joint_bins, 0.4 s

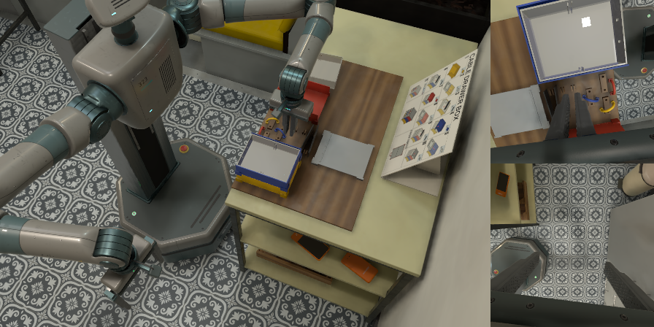R joints -7 114 10 114 113 -82 26, 442 -510 261, 0 0 -100, 0 -100 0, 128. L joints 90 39 -88 121 -89 91 -3, 506 157 129, -1 0 -100, -100 -9 1, 11. Torso joints 665. Base. Camera 881 -626 1439, -29 40 -87, 85 52 -4

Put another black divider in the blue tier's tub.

128 128 128 128 128 128 128 255 117 140 125 110 117 120 97 22 128 128 128 128
